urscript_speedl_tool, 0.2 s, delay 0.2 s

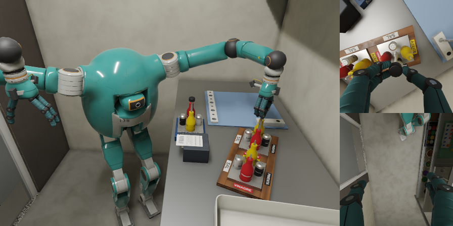R -456 422 634, 0 100 0, 100 0 -3, 126, tips 0 -75 146, 12 74 147, -12 74 147. L 402 518 838, 0 100 -1, 74 0 67, 21, tips 0 19 145, 12 -18 146, -12 -18 146. Base. Camera 707, 0 53 85, 100 0 0

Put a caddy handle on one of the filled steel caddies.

speedl(in_tool([0.000, 0.000, 0.000, 0.00, 0.00, 0.00]), a=5) # right
rq_move(0) # right
set_thumb([0.000, 0.000, 0.000]) # right
set_index([0.000, 0.000, 0.000]) # right
set_middle([0.000, 0.000, 0.000]) # right
speedl(in_tool([0.000, 0.001, 0.008, 0.00, 0.00, 0.00]), a=5) # left
rq_move(243) # left
set_thumb([0.000, -0.018, -0.013]) # left
set_index([0.000, 0.020, -0.007]) # left
set_middle([0.000, 0.011, -0.005]) # left
set_base([0.000, 0.000, 0.00])
